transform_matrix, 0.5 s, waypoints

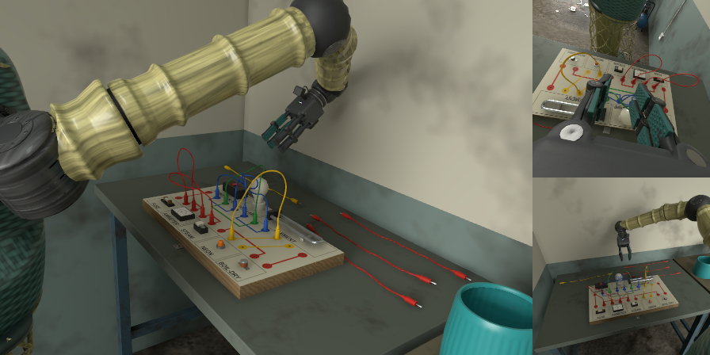R 745 -296 251, -66 39 -65, 52 86 -1, 41. Base. Camera -362 -818 566, 85 42 -33, 46 -89 5
matrix: -0.549 0.517 -0.657 0.745 0.341 0.856 0.389 -0.296 0.763 -0.010 -0.646 0.251; gripper: 0.041
base: 0.000 0.000 0.000

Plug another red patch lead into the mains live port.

matrix: -0.162 0.944 -0.287 0.757 0.474 0.330 0.816 -0.344 0.865 -0.003 -0.501 0.246; gripper: 0.049
